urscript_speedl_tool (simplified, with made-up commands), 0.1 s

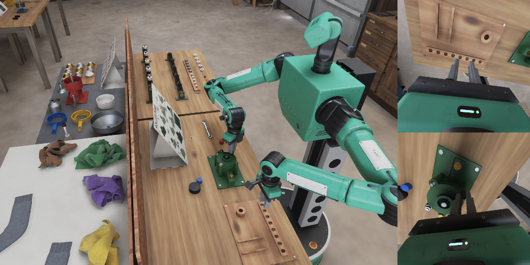R 172 979 1100, 0 100 0, 71 0 71, 12. L 262 926 733, 0 100 0, -27 0 96, 24. Base. Camera 1083, 0 62 78, 100 -1 0

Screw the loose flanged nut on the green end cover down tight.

right: speedl(in_tool([0.000, 0.000, 0.000, 0.00, 0.00, 0.03]), a=5)
right: rq_move(255)
left: speedl(in_tool([0.000, 0.000, 0.000, 0.00, 0.00, 0.00]), a=5)
left: rq_move(199)
set_base([0.000, 0.000, 0.00])
